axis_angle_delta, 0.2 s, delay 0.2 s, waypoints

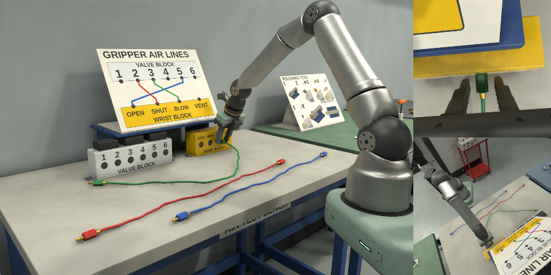R 312 -554 934, 21 -37 -91, -86 -50 0, 36. Base. Camera 594 714 1262, -17 -96 -24, -99 17 0

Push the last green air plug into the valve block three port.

position: 1.7 3.8 4.0; rotation: -0.38 -0.04 -0.93 0.2
base: 0.1 0.0 -0.1
